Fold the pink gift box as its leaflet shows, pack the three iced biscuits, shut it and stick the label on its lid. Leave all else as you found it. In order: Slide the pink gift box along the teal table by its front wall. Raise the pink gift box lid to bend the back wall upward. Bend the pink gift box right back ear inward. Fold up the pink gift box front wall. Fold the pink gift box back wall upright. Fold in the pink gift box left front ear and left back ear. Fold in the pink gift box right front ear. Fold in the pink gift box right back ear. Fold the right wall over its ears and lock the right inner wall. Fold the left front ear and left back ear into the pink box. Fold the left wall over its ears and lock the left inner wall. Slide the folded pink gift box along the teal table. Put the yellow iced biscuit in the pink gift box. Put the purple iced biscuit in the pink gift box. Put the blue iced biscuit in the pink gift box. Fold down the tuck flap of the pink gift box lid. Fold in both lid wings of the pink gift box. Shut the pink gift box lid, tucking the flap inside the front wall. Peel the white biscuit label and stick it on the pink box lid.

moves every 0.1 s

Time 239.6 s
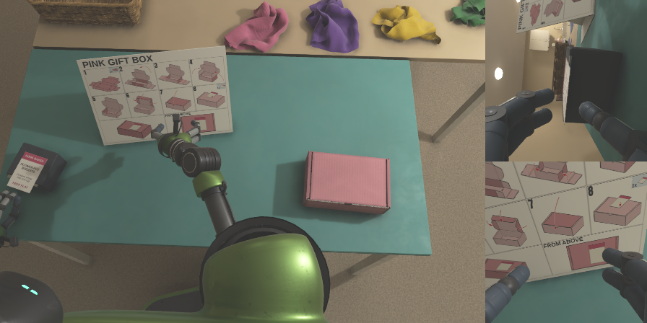C569 R453784385492567574600507504075t500453645i512545647m488545646e507742264 L333807340531504595499600497026t500522645i512479647m488479647e376738251

L508499523
L507499518
L506499513
L504499507
hold
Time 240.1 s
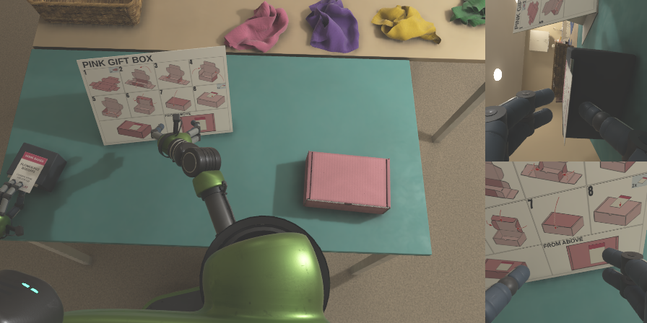C569 R453784385492567574600507504075t500453645i512545647m488545646e507742264 L335807346532504595499600497026t500522645i512479647m488479647e375737254

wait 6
L500499499
hold
hold
hold
Lt500496500i500505500m500504500
Lt500495500i500506500m500505500
Lt500495500i500506500m500505500
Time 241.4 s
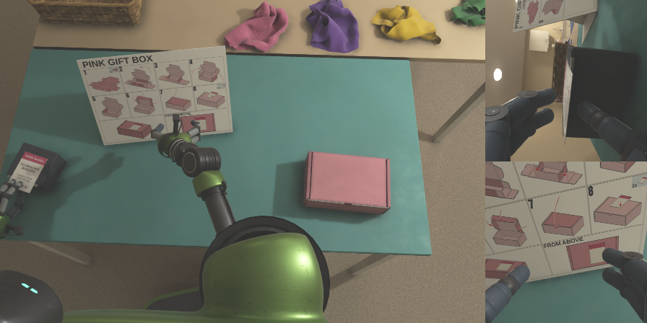C569 R453784385492567574600507504075t500453645i512545647m488545646e507742264 L335807347532504595499600497021t500519645i512482647m488481647e375737254

Lt500495500i500506500m500505500
Lt500495500i500506500m500505500
Lt500495500i500506500m500505500
Lt500495500i500506500m500505500
Lt500495500i500506500m500505500
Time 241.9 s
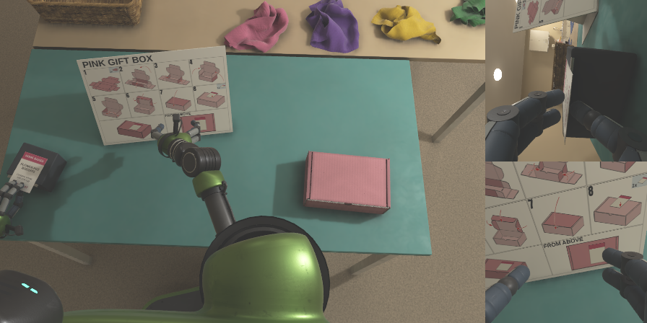C569 R453784385492567574600507504075t500453645i512545647m488545646e507742264 L335807347532504595499600497006t500512646i512491647m488488647e375737254

Lt500495500i500505500m500505500
Lt500495500i500504499m500506500
L501498499t500498499m500502499
L501497498t500492496i500508496m500505497
L500495496498500501500t500487493i500513494m500509495
